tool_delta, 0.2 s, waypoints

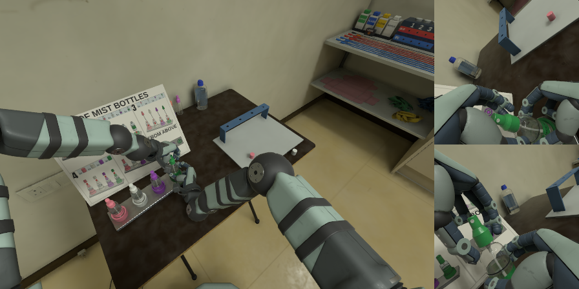R -161 607 415, -84 25 47, 49 0 87, 25, tips 14 19 105, 20 56 105, 6 56 105, -8 37 47. L -161 558 414, -1 100 0, -39 -1 -92, 36, tips 13 -15 104, 20 -64 105, 6 -64 105, -8 -33 55. Base. Head 0 48. Camera 661, 0 75 67, 100 0 0

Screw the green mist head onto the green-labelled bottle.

R500501500500500500485t502529490i498487496m499489496r500500500 L500499499500500452501t500501500i500500500m500500500r500500500 B500500500
